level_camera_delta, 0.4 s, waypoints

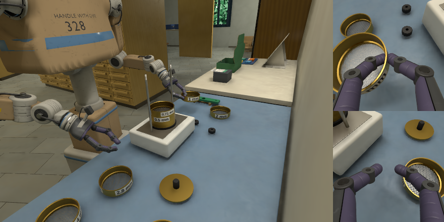R -201 369 509, 82 57 -3, -4 0 -100, 18, tips 0 -18 146, 0 17 147. L 66 365 895, 58 59 -56, -73 9 -67, 0, tips 0 4 145, 0 -8 146. Base. Camera 461, -3 44 90, 100 6 0

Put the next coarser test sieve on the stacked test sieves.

R500500500500500500499 L389429441500548502501t500475483i500537473 B500500500
